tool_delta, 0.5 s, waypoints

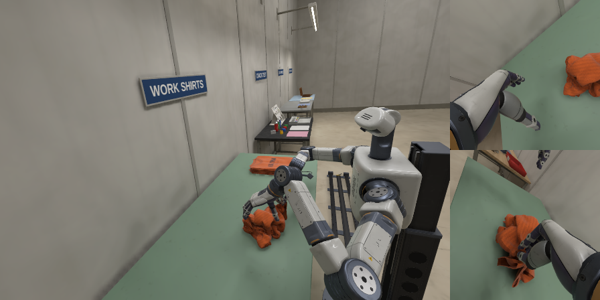R 233 665 943, -16 98 -11, -82 -19 -55, 0, tips 16 30 123, 21 45 124, 3 43 124, -12 47 121, -28 88 110. L 89 532 681, 0 100 0, 91 0 -40, 96, tips 15 12 123, 21 -106 124, 4 -106 125, -13 -107 122, -28 -104 102. Base. Camera 795, -4 33 94, 99 11 0

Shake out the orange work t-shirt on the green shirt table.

R486528445494495521500t503527489i498485492m501495497r500500500l500501500 L500500500
